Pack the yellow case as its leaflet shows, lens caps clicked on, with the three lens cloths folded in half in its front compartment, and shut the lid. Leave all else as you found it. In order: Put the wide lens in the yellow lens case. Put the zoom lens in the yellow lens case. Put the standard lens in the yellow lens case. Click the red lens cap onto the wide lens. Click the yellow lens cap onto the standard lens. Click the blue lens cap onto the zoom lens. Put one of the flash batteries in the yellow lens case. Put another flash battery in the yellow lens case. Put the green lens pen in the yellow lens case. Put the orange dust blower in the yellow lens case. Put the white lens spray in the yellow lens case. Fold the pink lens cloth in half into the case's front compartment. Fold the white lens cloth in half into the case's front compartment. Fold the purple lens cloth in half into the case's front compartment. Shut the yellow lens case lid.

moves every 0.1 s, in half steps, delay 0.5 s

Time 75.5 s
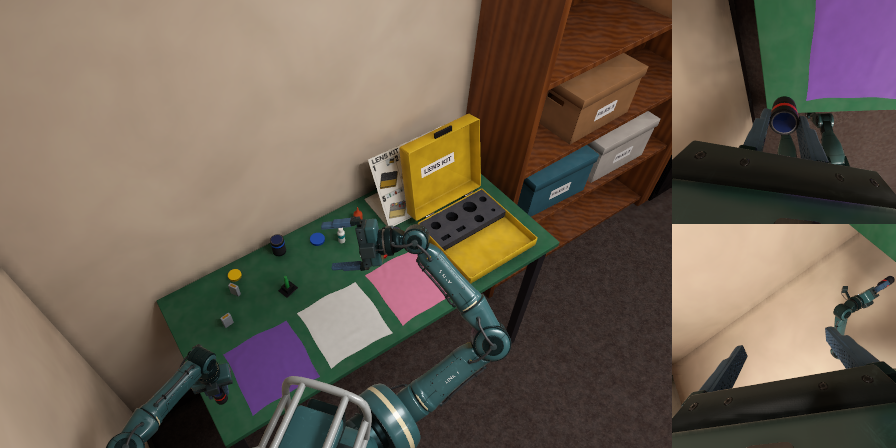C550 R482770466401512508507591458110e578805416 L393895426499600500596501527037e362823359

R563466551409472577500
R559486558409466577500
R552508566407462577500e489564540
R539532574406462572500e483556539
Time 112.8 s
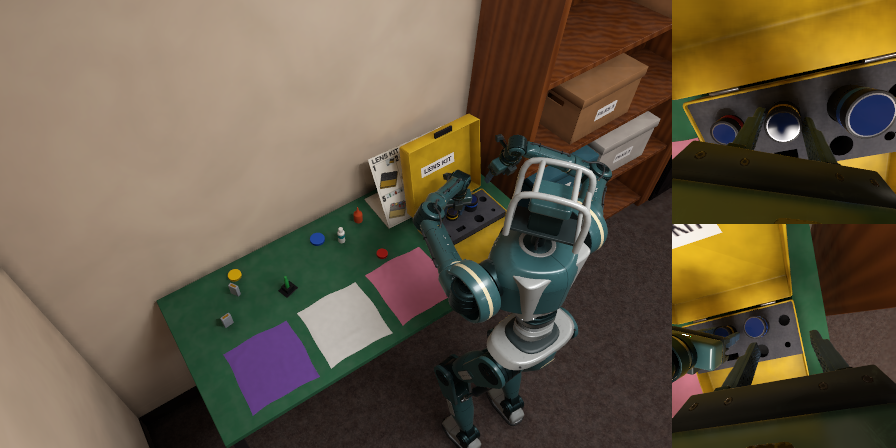C550 R630889631484595526585500552070e708862601 L593925617498599511599501511052e557847549

L500492500
L500482500
L499460497
L497442495
L487434487
L476440477e461450483
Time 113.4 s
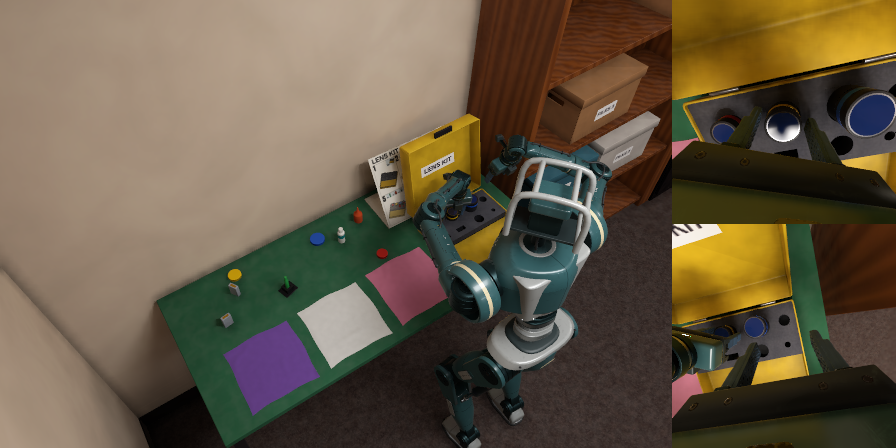C550 R630889631484595526585500552070e708862601 L593925617498599511599501511060e557847549

L462452462
L449464449
L443470443
L441472442
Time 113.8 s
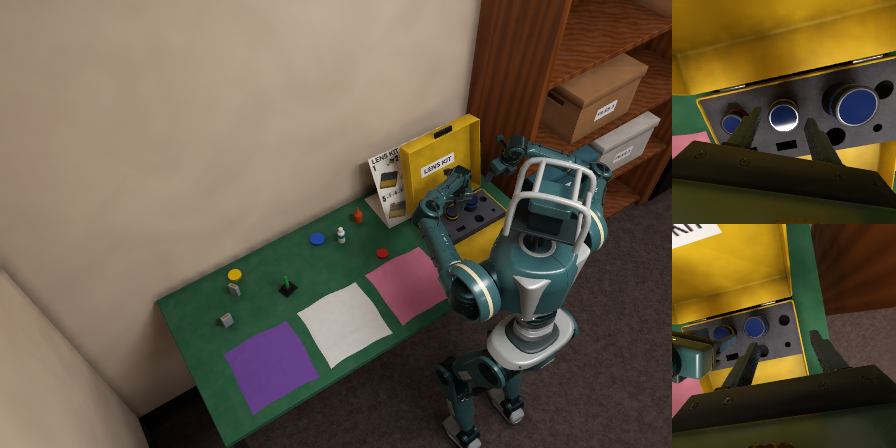C550 R630889631484595526585500552070e708862601 L593917617498599511599501511060e555842549

L439476442500498500500e435466449
L439480444498494499503
L434486446498490499500
L431490448498486499503
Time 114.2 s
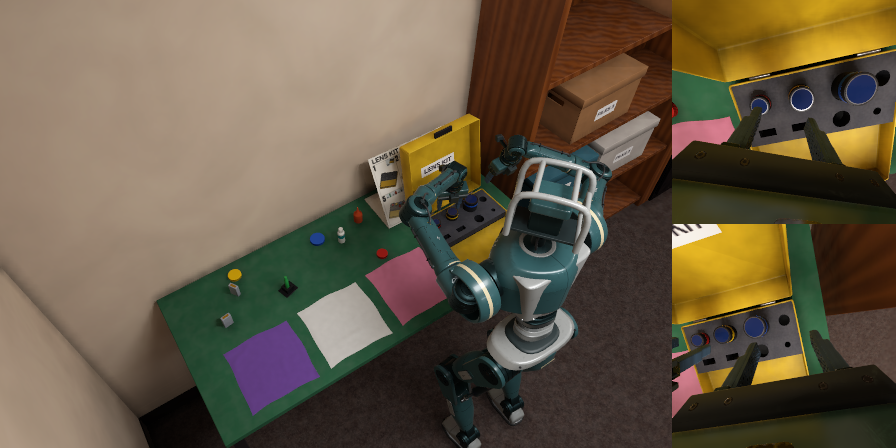C550 R630889631484595526585500552070e708863601 L585906609498599512599501511060e543832543

L428494449498482499500
L428494451498482499500e454488441
L427494453498482499500e459488440
L430496451498482499504e461494439
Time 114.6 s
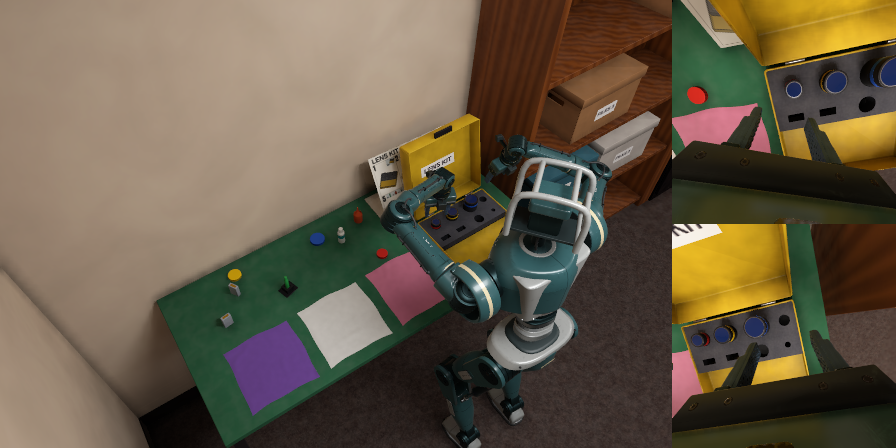C550 R630889631484595526585500552070e708863601 L573901598497599512599501512060e529826532

L435496455498482499500e466498442
L441496461498484499500
L460498474500490500500
L478500484
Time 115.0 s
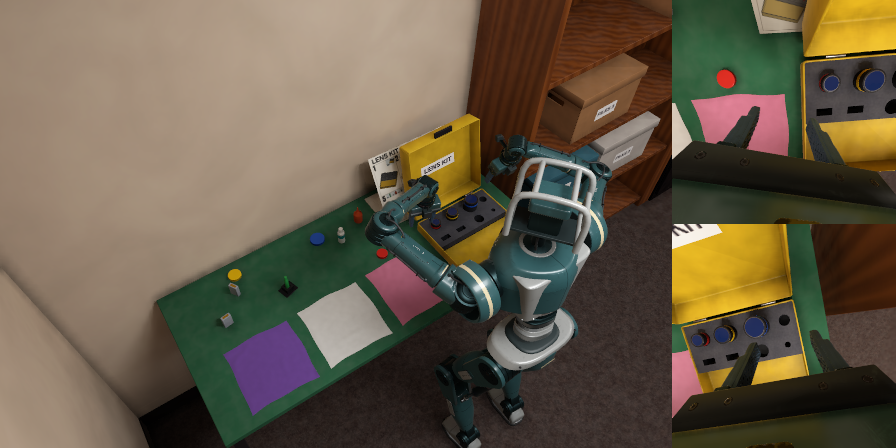C550 R630889631484595526585500552070e708863601 L556898586497599511597500525066e517824519

L492500493500498500500
hold
hold
R500494500500498500500
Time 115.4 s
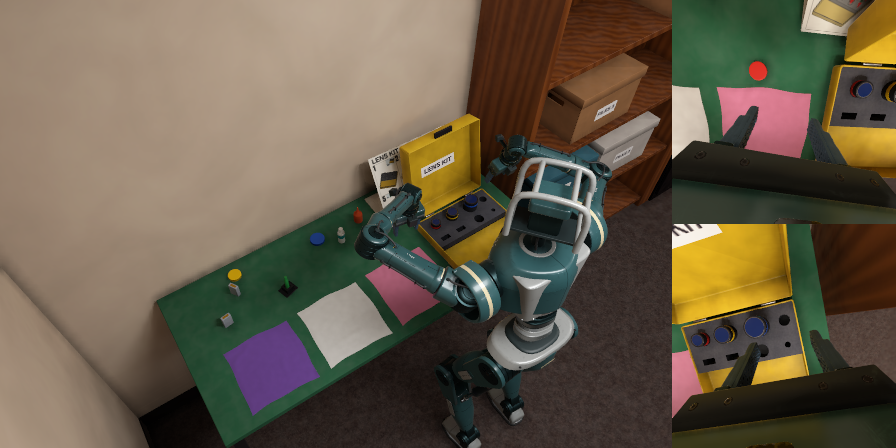C550 R630889631484595526585500552070e708862601 L542897576496599510593500537070e509823507

R498486499500494500500
R496470501500484500500
R493454502500476500500
R493444502500472500500
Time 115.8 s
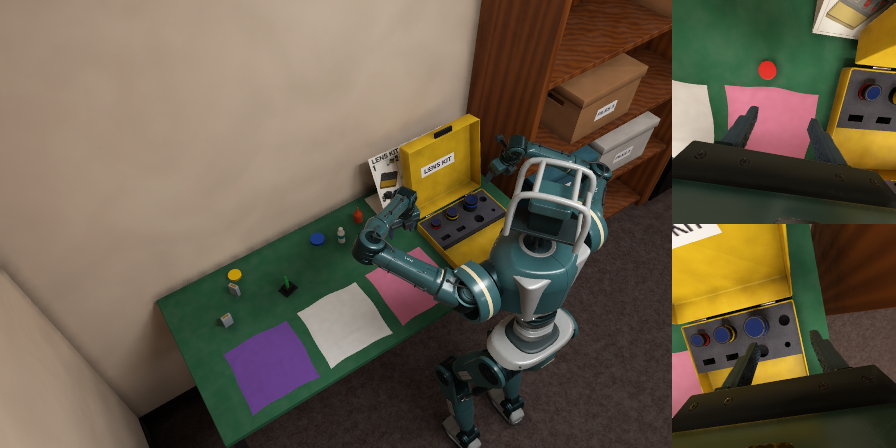C550 R630889631484595526585500552070e708862601 L539897574496599510592500539070e508823503

R493440502500468500500
R491438501500466500500
R491438501501466498500e485466512
R491440501501468498500e488460511
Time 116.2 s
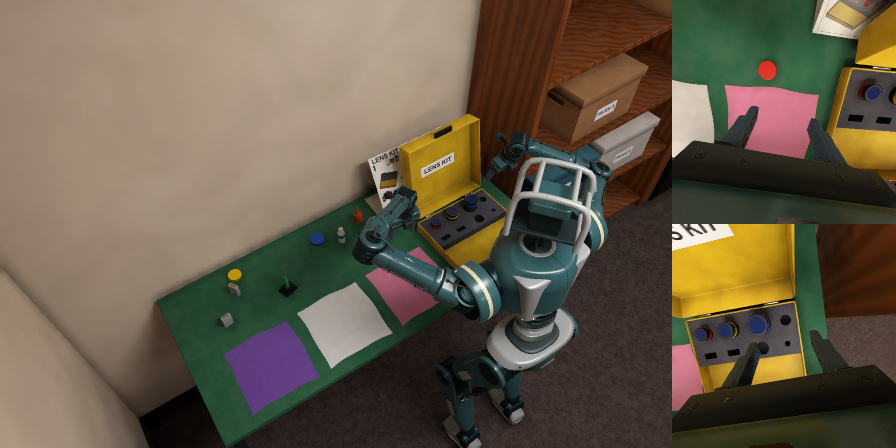C550 R630885631482595525580500559070e708861602 L539897574496599510592500539070e508823504

R493444502503468499503e489458509
R492456506504468495500e487460508
R491464509506468494504e485464508
R489472509507470492500e485466506 Le500500500
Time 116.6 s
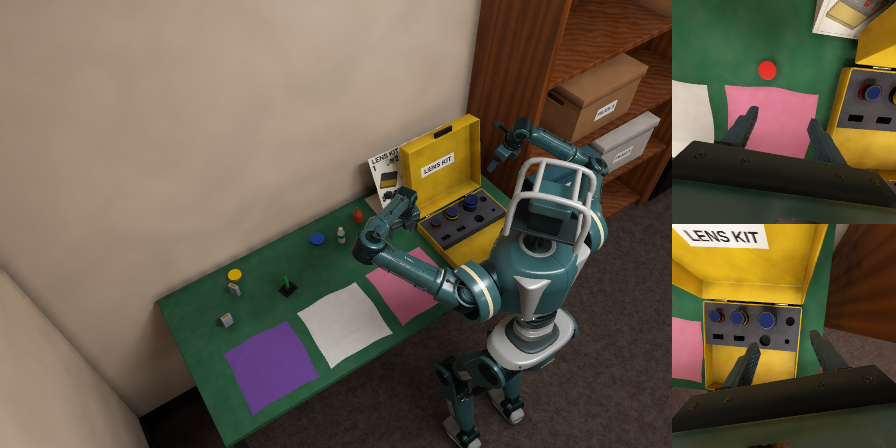C550 R628872632476595520564500577070e705858604 L539897574496599510592500539070e508823504

R489476509508470490503e484464505 L500500500
R488476511509470491500e486468504
R490476511509470491503e484468503
R490476511509470491500e480470504
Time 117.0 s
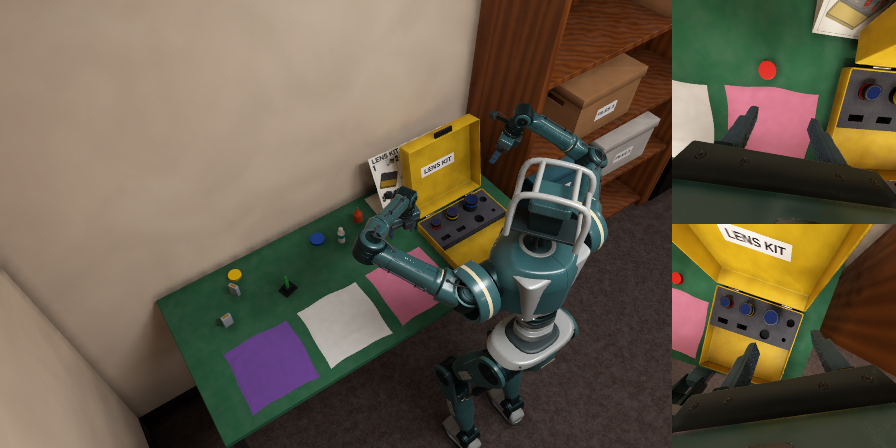C550 R626860633475596516543497590076e702849606 L539897574496599510592500539070e508823504

R490476511508470490503e482474503
R488476511508470490500e480470502
R488476511509470491503e488466498
R488476511509470491500e484470499
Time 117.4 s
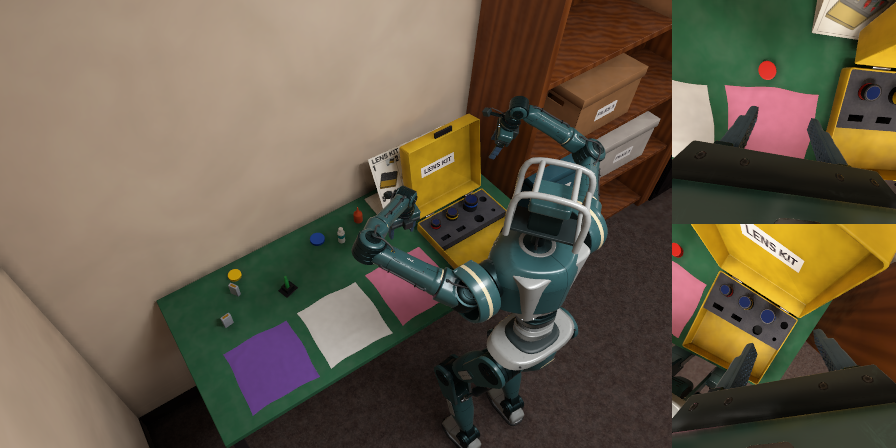C550 R624855635478596516521489597083e698841608 L539897574496599510592500539070e508823504

R488476511509470491504e484474499
R487476513509470491500e484470497
R489476513509470492503e487468496
R490476511507470492500e484476497
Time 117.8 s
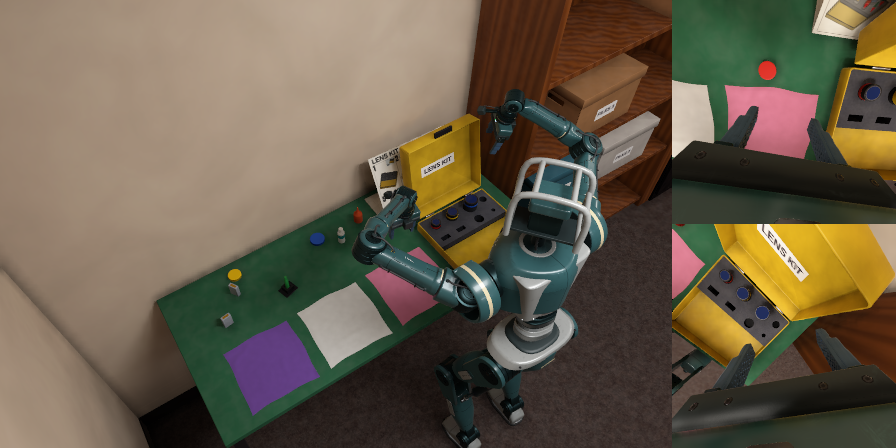C550 R621850637482597517496482598089e694835608 L539897574496599510592500539070e508823504

R487478513508472490500e475480500
R480482523507476492500
R472490535506480494500
R460500550505488497500
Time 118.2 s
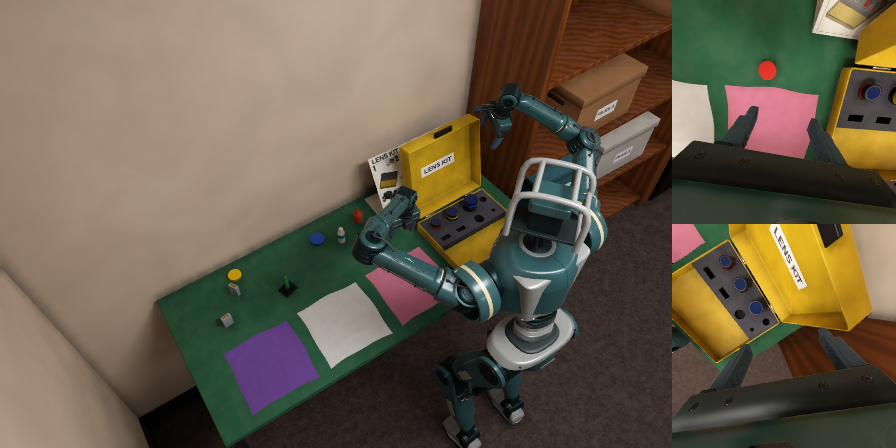C550 R619844640484597520473477593096e690828608 L539897574496599510592500539070e508823504

R452508562503496499503
R449514563
R453512558
R470508540502500501500
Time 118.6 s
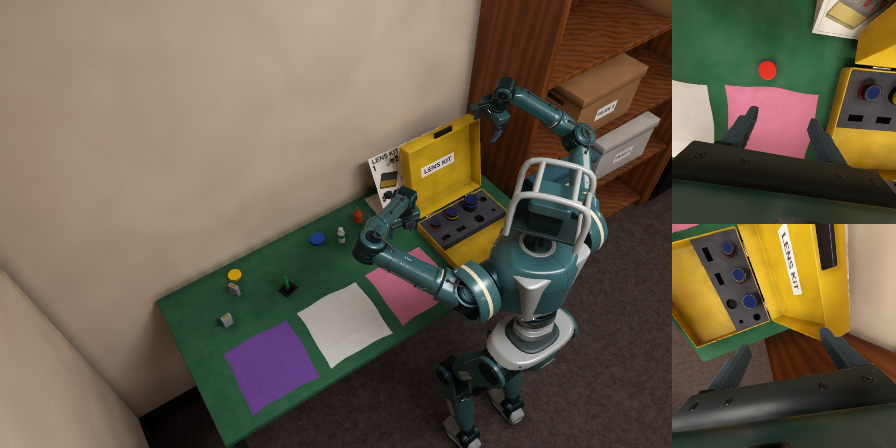C550 R615840644486597521453475585096e685823608 L539897574496599510592500539070e508823504

R484504522
R495502509
R497500503
hold
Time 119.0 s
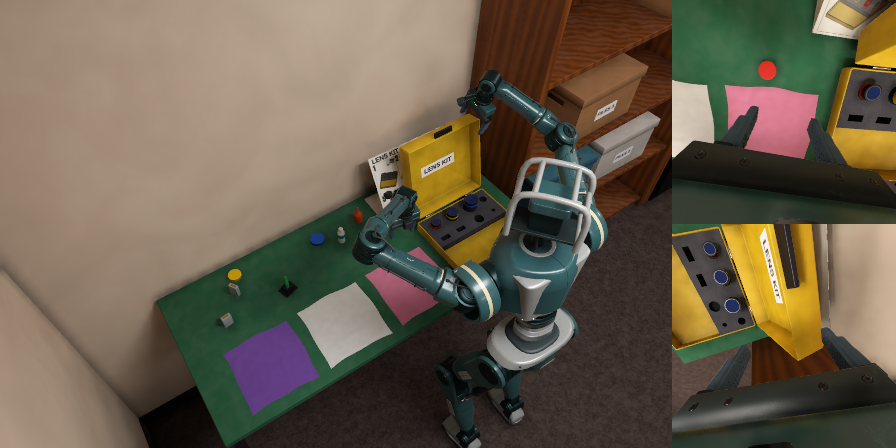C550 R605842657487597521449475582099e671822608 L539897574496599510592500539070e508823504

hold
R500506500
R499514504
R496528507
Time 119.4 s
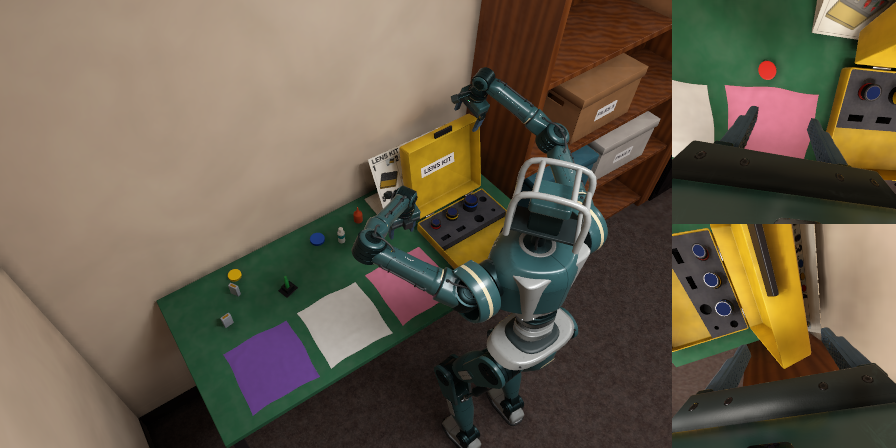C550 R602843661486597522449474582099e663821607 L539897574496599510592500539070e508823504

R492542510
R494552511
R496554507500500500492e510520508
R504540495
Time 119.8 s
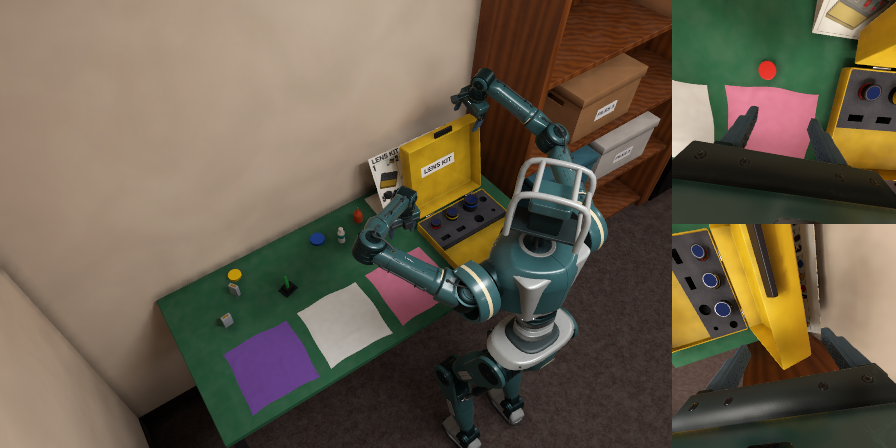C550 R602843661486596522449474582099e663821608 L539897574496599510592500539070e508823504

R512522483500500500490
R519506468
R527498458498500499492
R530492453
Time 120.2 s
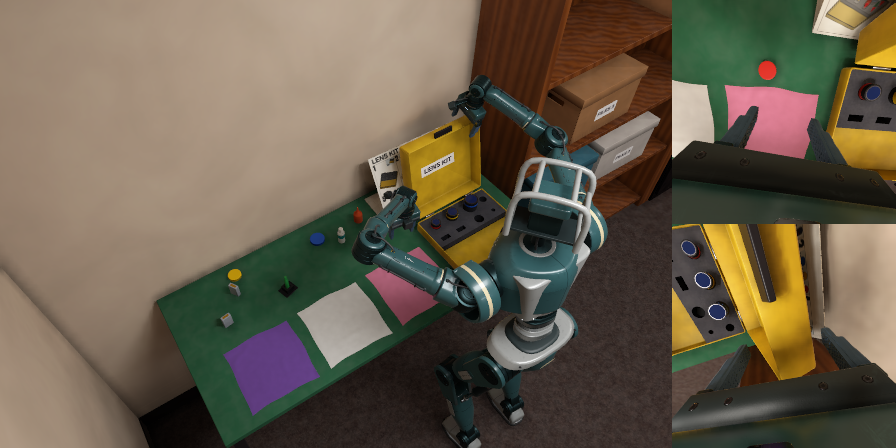C550 R600853663486597522449474582099e664826609 L539897574496599510592500539070e508823504

R531490451498500499495
R528492453
R528494453498500499496
R528496453
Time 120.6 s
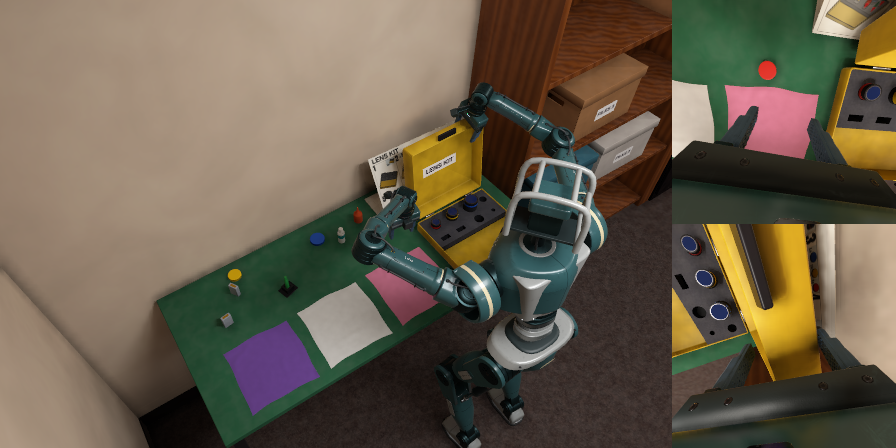C550 R603856659486596523449473582082e670828610 L539897574496599510592500539070e508823504

R528498453498500499497e538498494
R530502453e540498492
R530504455500500500500
R528506454502500501500
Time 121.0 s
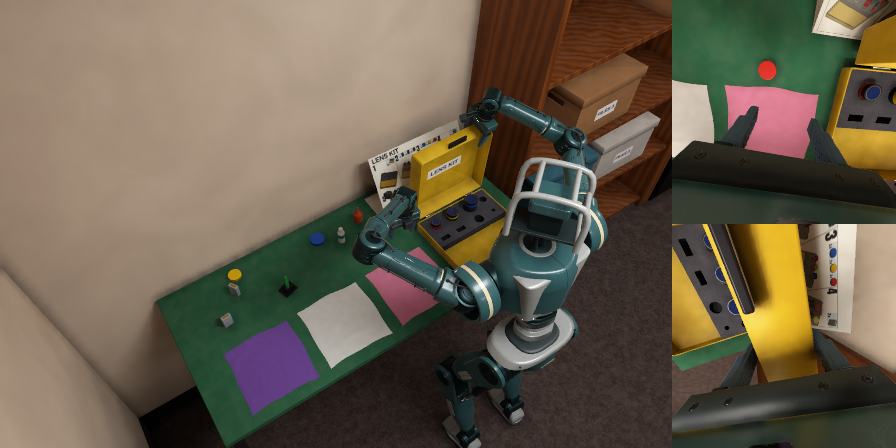C550 R609854648486596523449473582070e681829610 L539897574496599510592500539070e508823504

R528510454503500503500
R527512456507500504500
R527514456507500504500
R527514458507500504500
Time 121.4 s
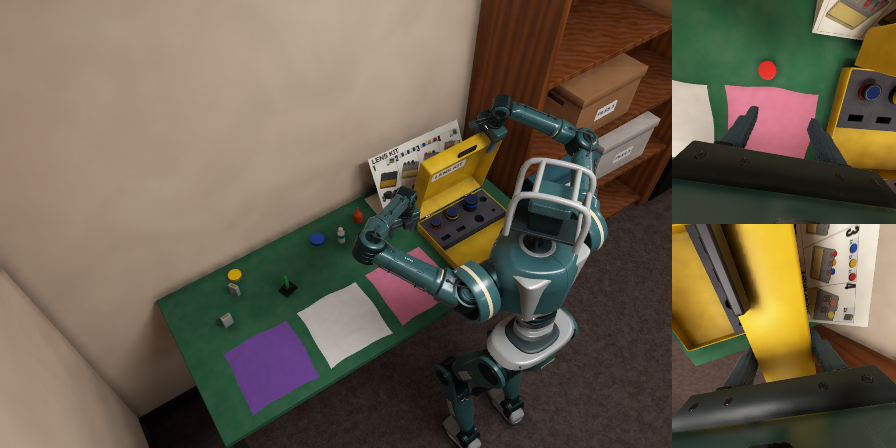C550 R616854638486596523450474582067e690830609 L539897574496599510592500539070e508823504

R526516460509500505500
R523516461509500505500
R520516466507500504500
R514510477503500503500
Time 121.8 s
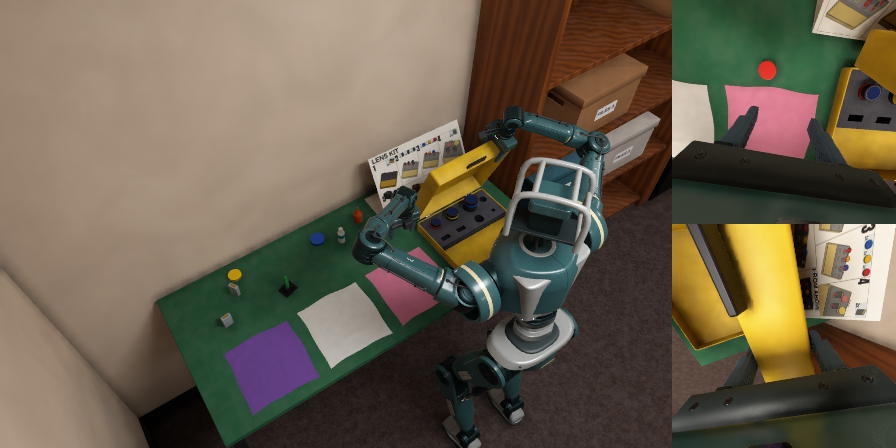C550 R622856628484595527450468581067e699832606 L539897574496599510592500539070e508823504

R506506487501500503500
R502502494
R501500498
hold
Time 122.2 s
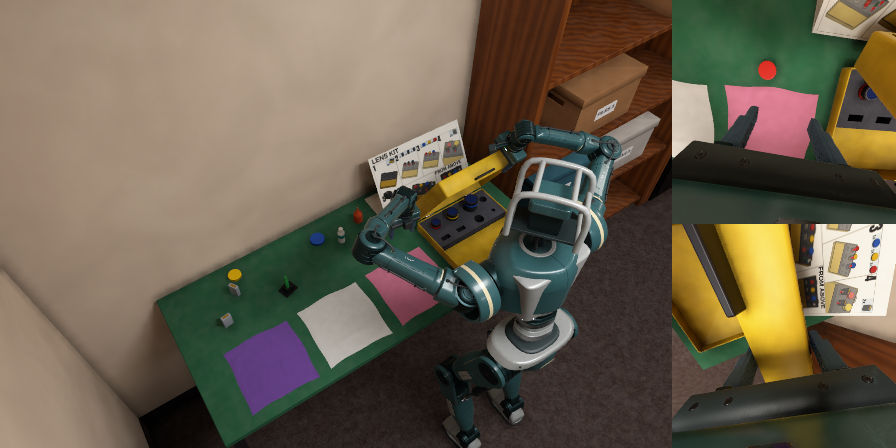C550 R627860619480592534452461578068e708835603 L539897574496599510592500539070e508823504

hold
R497498503496500499500
R493496508
R487490521493500496500
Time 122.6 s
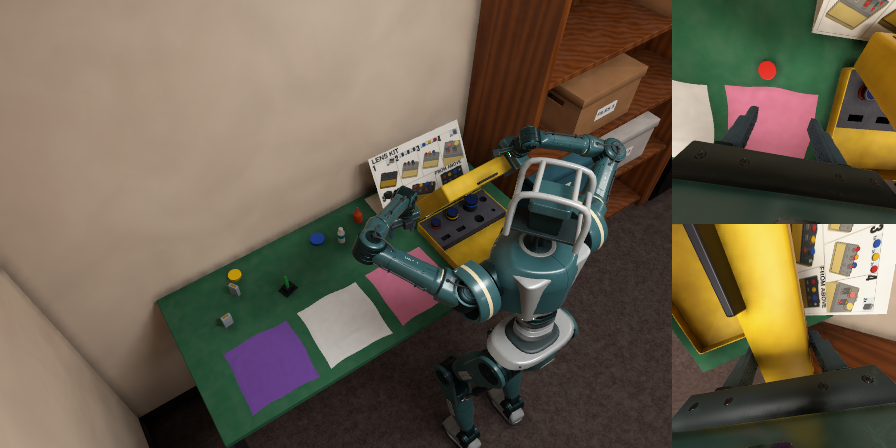C550 R629861617478591536453458578068e711836601 L539897574496599510592500539070e508823504

R479484533489500494497
R473482542487500494500e459482516
R472484547488500492500
R469486549492500493500
R469488549493500496500
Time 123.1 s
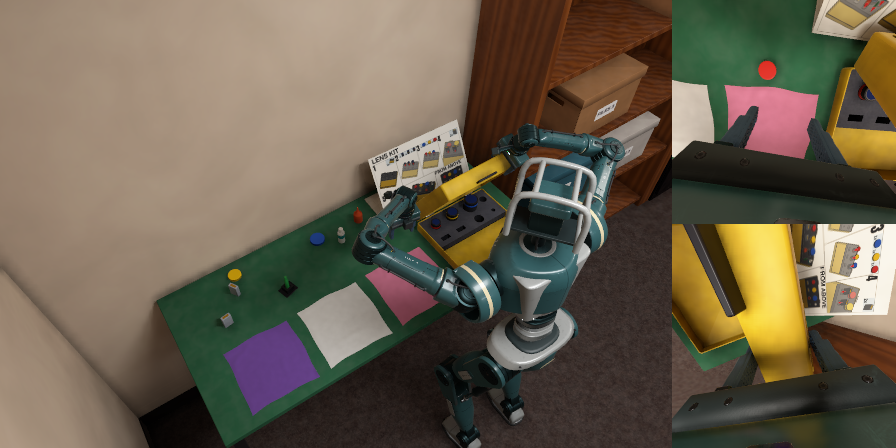C550 R628860618479591534452460578068e710835602 L539897574496599510592500539070e508823504

R468490551494500498503
R468492553497500497506
R467494554499500497500
R468498553500500500511
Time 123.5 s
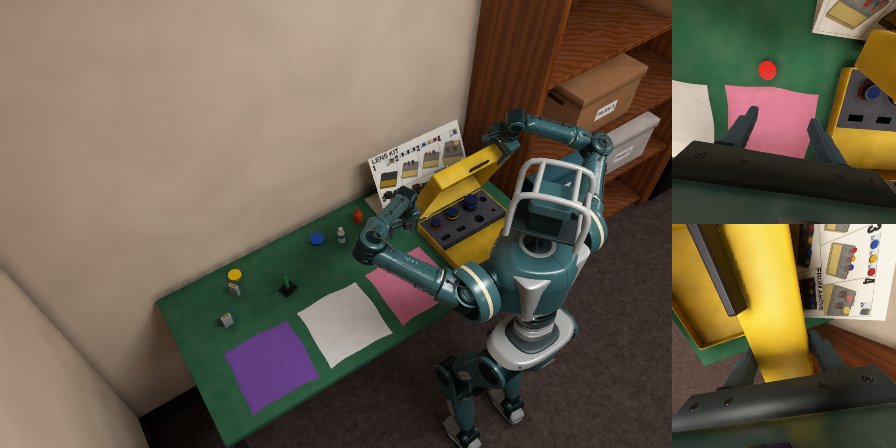C550 R622856628484596525450470581066e701832605 L539897574496599510592500539070e508823504

R468502553
R468504553502502501511e457490503
R468508553
R468508553502500501504
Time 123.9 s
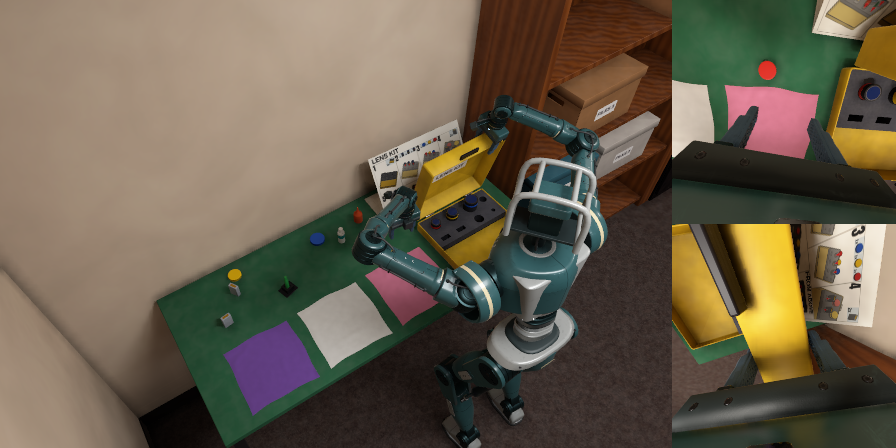C550 R615854639487597521449475582065e690830608 L539897574496599510592500539070e508823504

R468512551
R472514547502500501505
R476512540
R481508532
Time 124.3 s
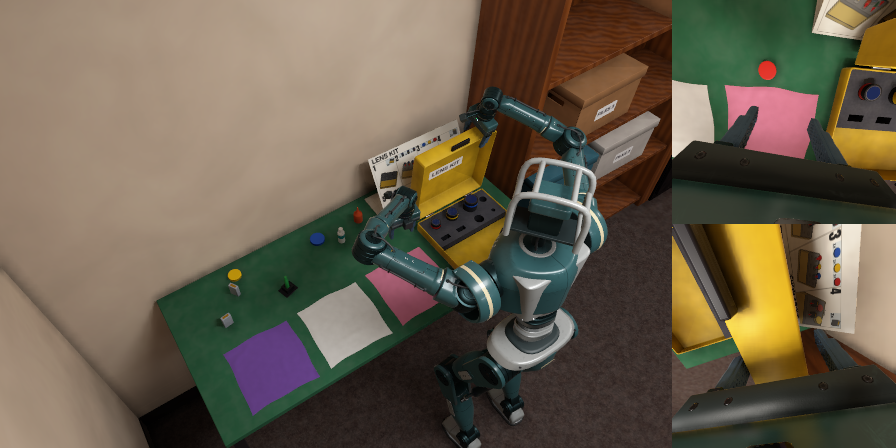C550 R608855650487597521449476583081e680829610 L539897574496599510592500539070e508823504

R487504519
R493500508
hold
R499500502500500500500
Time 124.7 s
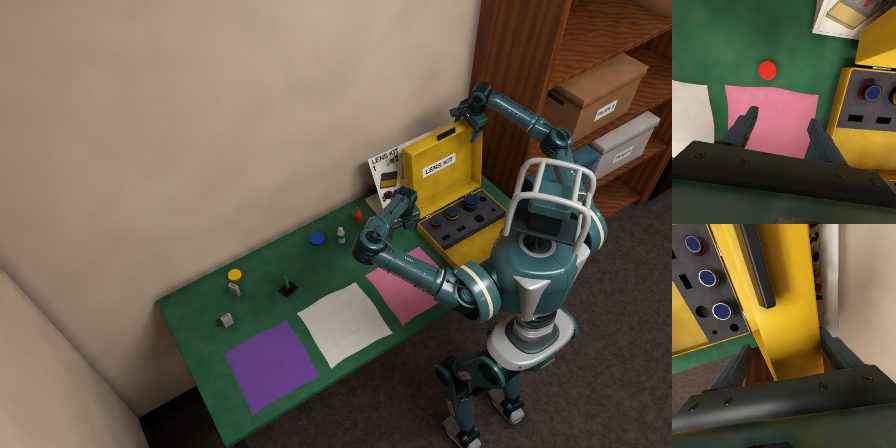C550 R602857661487597521449475583090e669829610 L539897574496599510592500539070e508823504

hold
hold
R501492496
R504480495502500501506
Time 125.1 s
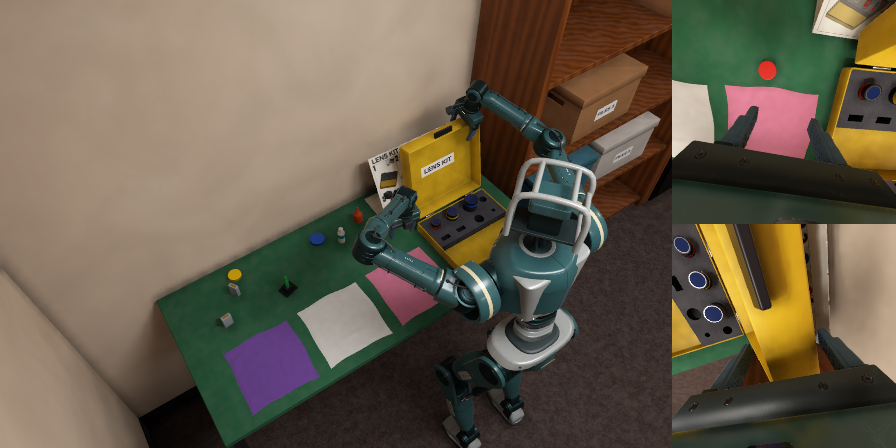C550 R599858665487597521449475582090e663829609 L539897574496599510592500539070e508823504

R508458488
R513440481
R520436466
R528444454e539470496
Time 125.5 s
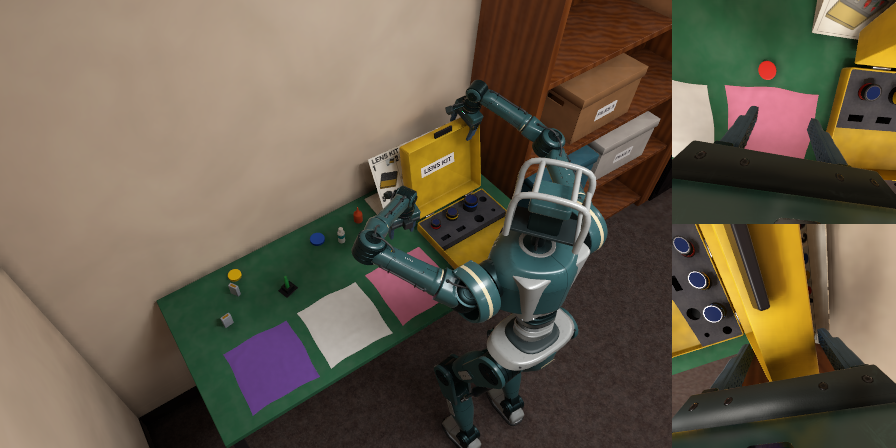C550 R599858665487597521449475582090e663829609 L539897574496599510592500539070e508823503

R537460441
R542476432499502502500
R540490435497506503500
R534498442495512503497
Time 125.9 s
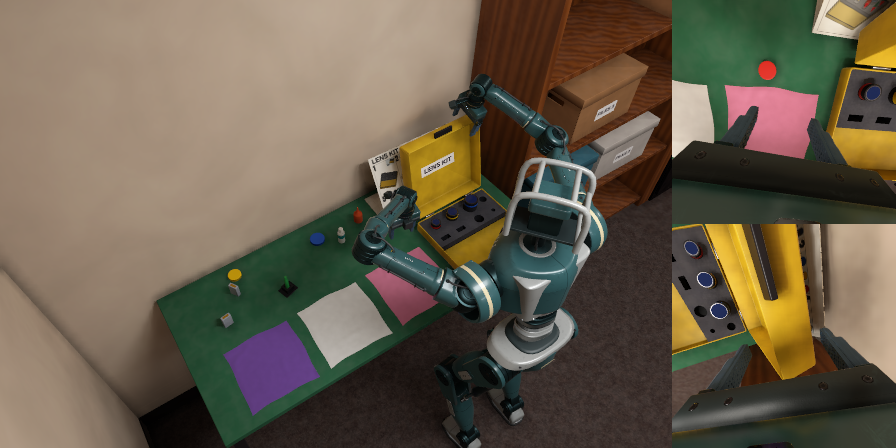C550 R601848662487597522449474582096e664825609 L539897574496599510592500539070e508823503

R521510456492520504500
R513518468491526508496
R508524477491530509500
R507524479489530509500
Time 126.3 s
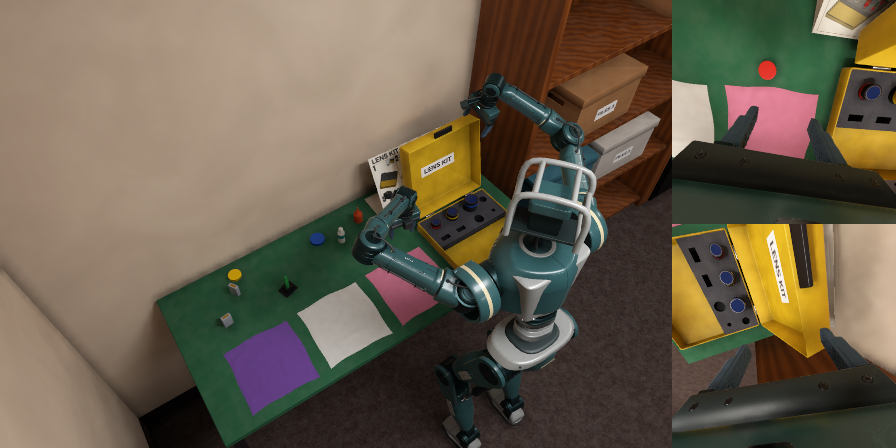C550 R609840648486596523450473583096e676822608 L539897574496599510592500539070e508823503

R505524478489530509500
R504524480491530509496
R504524480490532511500
R506522481490532511500e527508496
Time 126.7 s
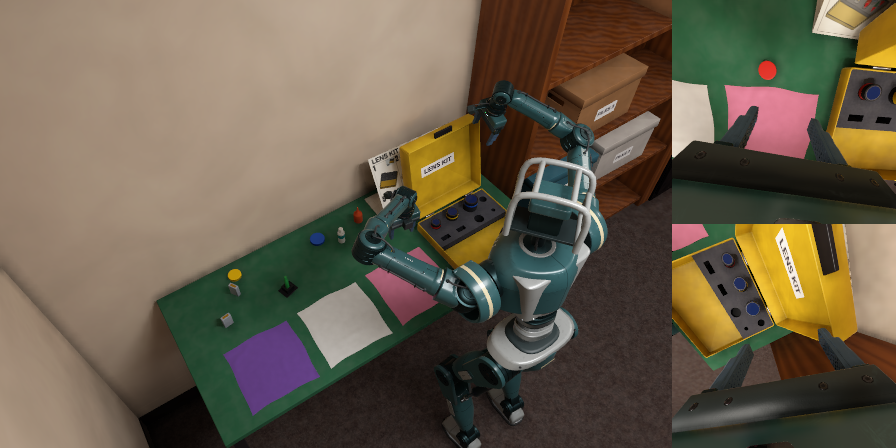C550 R614843640485597521466475591091e685824608 L539897574496599510592500539070e508823503

R506522481491530509500
R507522479491530509496
R505524478491530509500
R504522480491530509500
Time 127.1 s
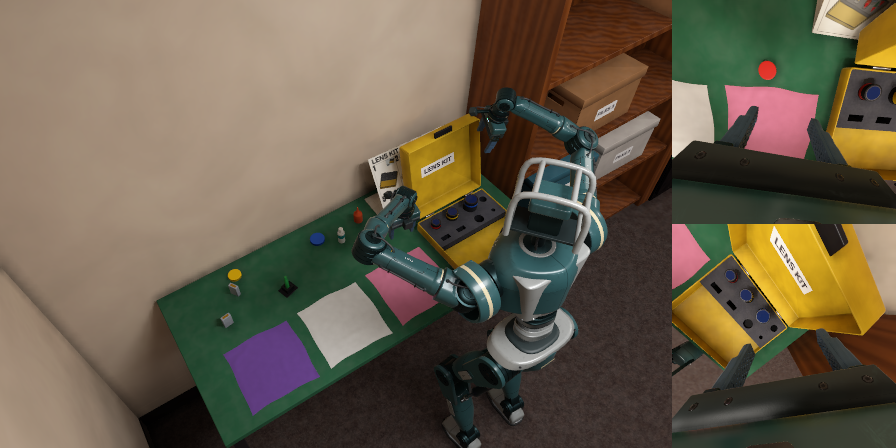C550 R615847636483597518486480597087e689828608 L539897574496599510592500539070e508823503

R504524480489532509500
R506524483491532509497
R503530484493530508500
R501536485494530506500
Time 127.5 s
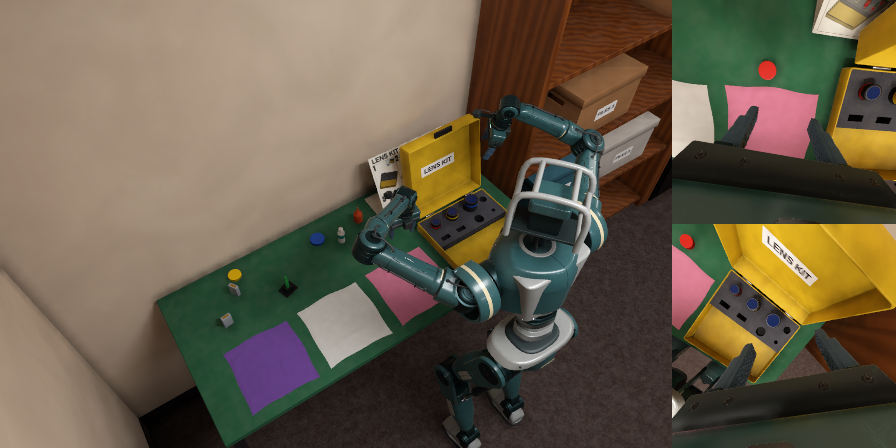C550 R616853631478596515514488598083e694830608 L539897574496599510592500539070e508823504

R497546489494532504500
R496556492497534503500
R493562496499534502500
R493564496500534500500e495512503
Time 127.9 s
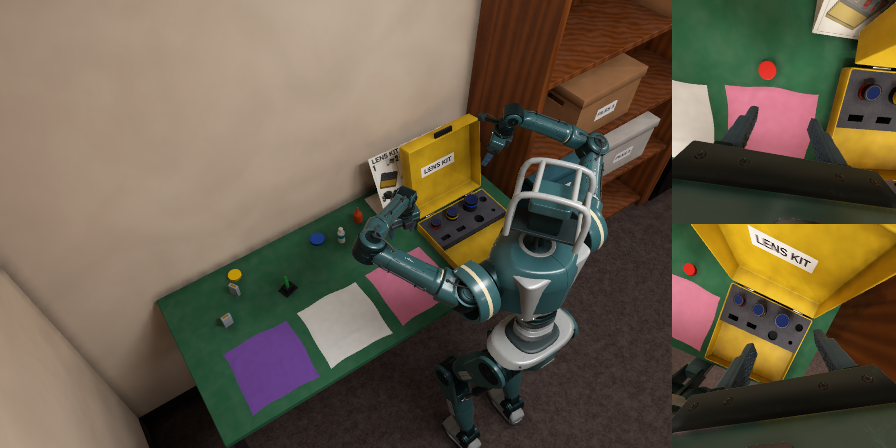C550 R617857627476596514535495593080e699833607 L539897574496599510592500539070e508823504

R493564496500534500500
R492562497500532500500
R493558496500530500500
R495552496500526500500
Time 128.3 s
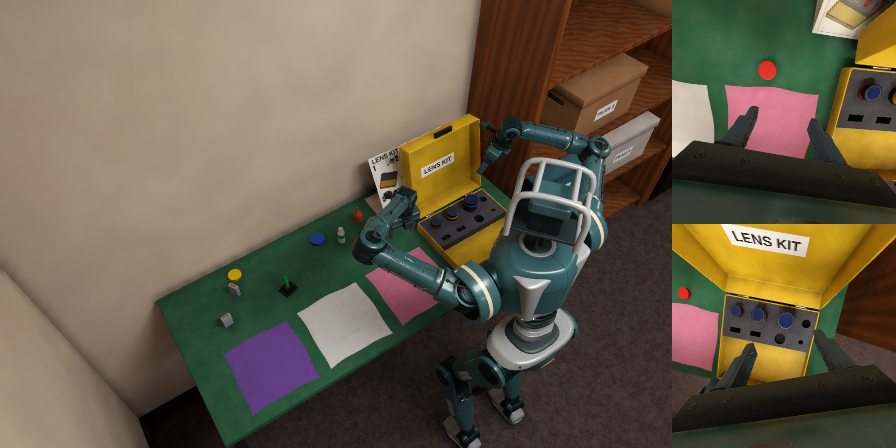C550 R617869624476595518559500580080e701837606 L539897574496599510592500539070e508823504

R497536497500518500500
R498518499500510500500
R500508500500504500500
hold
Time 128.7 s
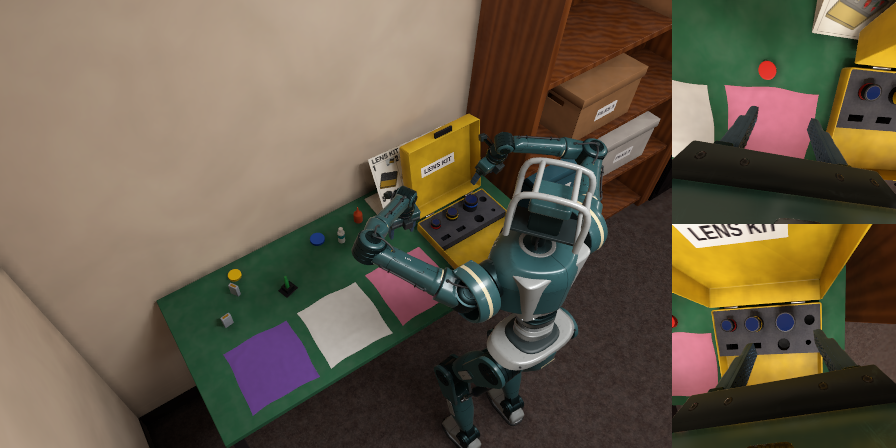C550 R615883624481596523578500563080e700841607 L539897574496599510592500539070e508823504

R500500500
hold
hold
L497506501498500499500
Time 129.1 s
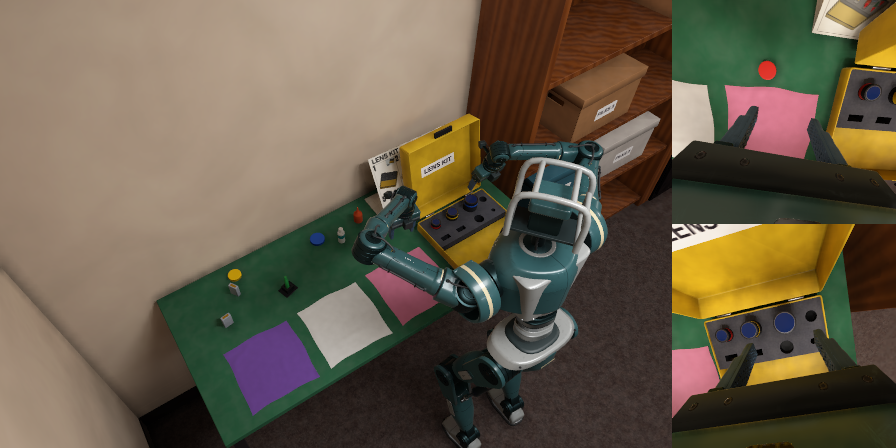C550 R614889623484596525585500553080e698844608 L539897574496599510592500539070e508823504

L492514504
L483530507496502499500
L473546512496506499496
L466558514494506498500
L463564515494506498495e502532520
L461566515494506498500e504530520
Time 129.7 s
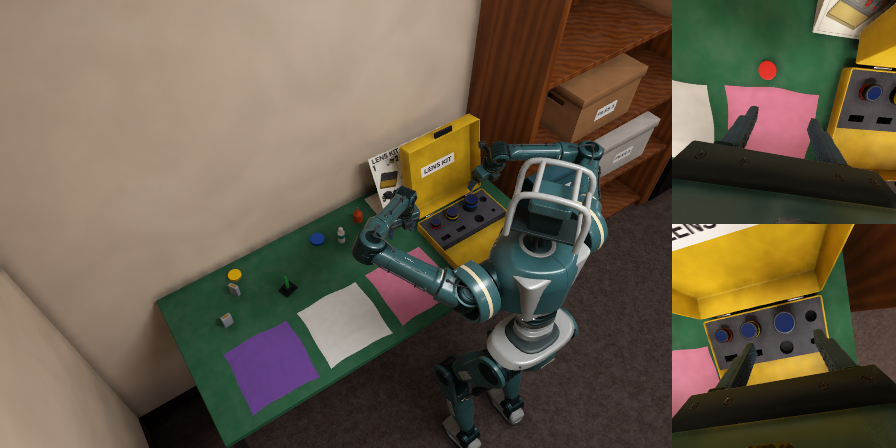C550 R614889623484596525585500553080e698844608 L538898575496600509592500540070e508824504

L461564515494506498500
L466558514494506498500
L470552513494506498500
L480536510
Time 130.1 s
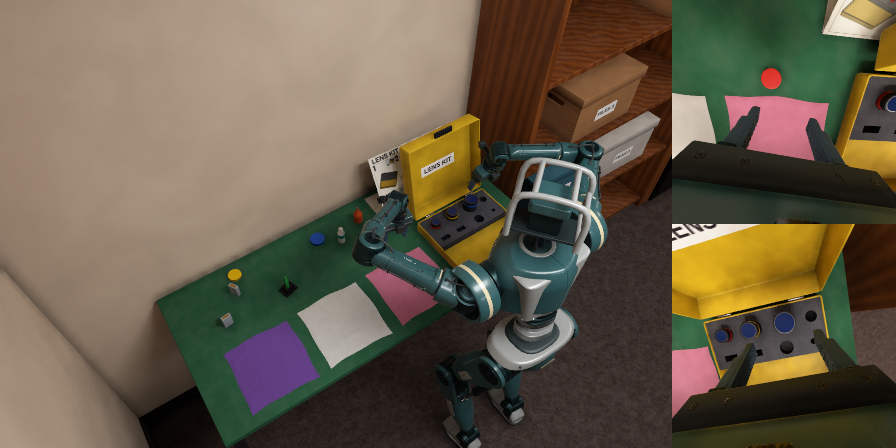C550 R614889623484596525585500553080e698844608 L532909577498600505593500536064e507829506

L488518504500502500497
L496506501
hold
hold
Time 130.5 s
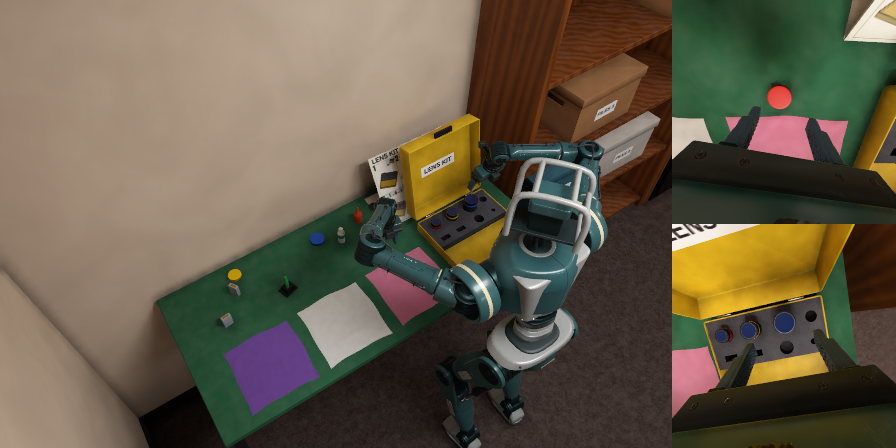C550 R614889623484596525585500553080e698844608 L524922580500600501595500532064e509837511

hold
hold
L499504502
L499508502
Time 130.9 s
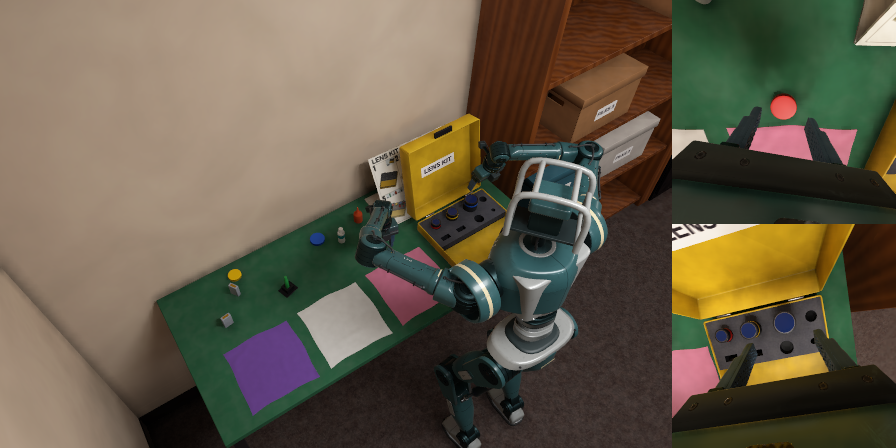C550 R614889623484596525585500553080e698844608 L522926581500600500595500530061e509841513

L500516500
L500524500500500500497
L500530500
L498534499500500500496
L498532499
L500528500
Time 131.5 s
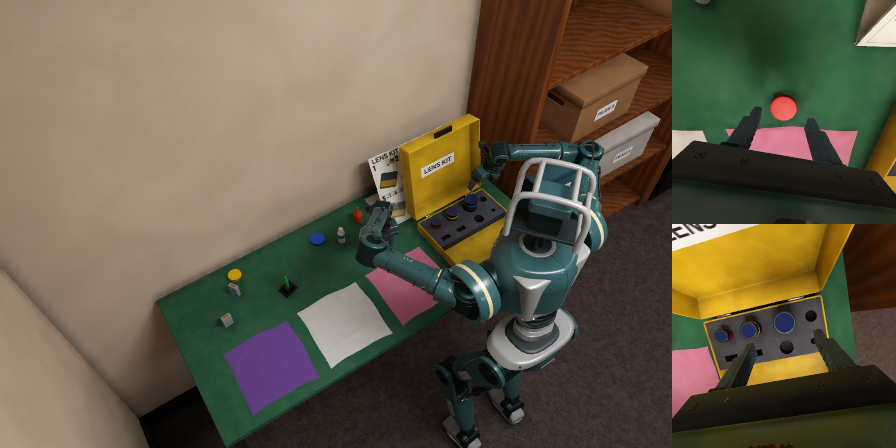C550 R614889623484596525585500553080e698844608 L522927582500600500595500530061e509841513

L500518500
L500510500
hold
L500502500
